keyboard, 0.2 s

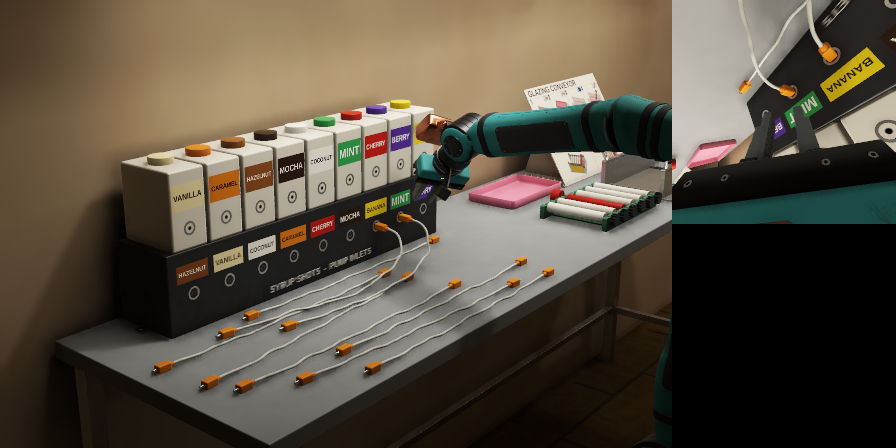R 187 557 1990, -33 71 62, -95 -24 -22, 25. Camera 700, 0 30 95, 100 2 0

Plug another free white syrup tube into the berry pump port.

> d25 f2 w15 k7 e14 j2
